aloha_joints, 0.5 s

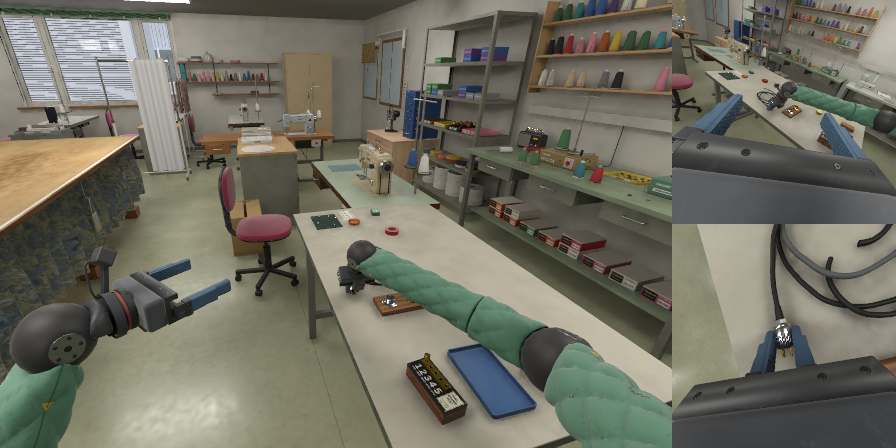R joints 62 28 -64 68 -134 67 35, 1054 -205 18, 48 2 -88, 5 -100 0, 22. L joints 18 23 -5 136 -125 60 -5, 682 146 344, 70 -71 -7, -71 -70 3, 110. Torso joints 679. Camera 155 -14 672, 90 -14 -42, -15 -99 0
[0.323, 0.400, -0.081, 2.369, -2.180, 1.045, -0.087, 1.00, 1.085, 0.486, -1.117, 1.194, -2.332, 1.166, 0.610, 0.20, 0.679]

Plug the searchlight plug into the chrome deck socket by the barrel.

[0.322, 0.400, -0.081, 2.370, -2.181, 1.045, -0.087, 1.00, 1.103, 0.530, -1.107, 1.282, -2.288, 1.213, 0.573, 0.00, 0.679]
